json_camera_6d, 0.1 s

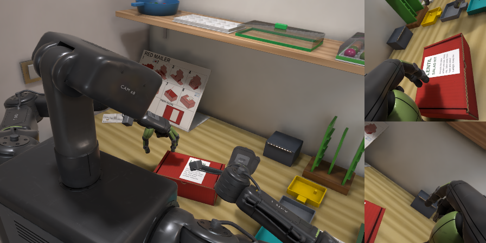R 165 140 882, 12 45 89, 40 -84 37, 45, tips 15 5 124, 15 87 125, 7 43 74, -10 41 66, -21 39 60. L -73 90 975, 3 85 52, -99 10 -11, 68, tips 15 -5 124, 24 -88 126, 7 -88 125, -10 -40 66, -21 -39 59. Base. Camera 715, 6 -86 -50
{"right": {"position": [0.165, 0.140, 0.882], "rotation": [-0.908, -0.312, 0.279, 0.401, -0.838, 0.370], "gripper": 0.045, "thumb": [0.015, 0.005, 0.124], "index": [0.015, 0.087, 0.125], "middle": [0.007, 0.043, 0.074], "ring": [-0.010, 0.041, 0.066], "little": [-0.021, 0.039, 0.060]}, "left": {"position": [-0.073, 0.090, 0.975], "rotation": [0.142, 0.511, -0.848, -0.989, 0.097, -0.107], "gripper": 0.068, "thumb": [0.015, -0.005, 0.124], "index": [0.024, -0.088, 0.126], "middle": [0.007, -0.088, 0.125], "ring": [-0.010, -0.040, 0.066], "little": [-0.021, -0.039, 0.059]}, "base": [0.000, 0.000, 0.000]}

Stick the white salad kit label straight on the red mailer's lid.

{"right": {"position": [0.178, 0.135, 0.878], "rotation": [-0.912, -0.307, 0.272, 0.398, -0.820, 0.411], "gripper": 0.045, "thumb": [0.015, 0.006, 0.124], "index": [0.015, 0.088, 0.125], "middle": [0.007, 0.043, 0.074], "ring": [-0.010, 0.041, 0.067], "little": [-0.021, 0.039, 0.060]}, "left": {"position": [-0.116, 0.066, 0.987], "rotation": [0.258, 0.505, -0.824, -0.964, 0.186, -0.188], "gripper": 0.068, "thumb": [0.015, -0.005, 0.124], "index": [0.024, -0.088, 0.125], "middle": [0.006, -0.089, 0.125], "ring": [-0.010, -0.041, 0.065], "little": [-0.021, -0.039, 0.059]}, "base": [0.000, 0.000, 0.000]}
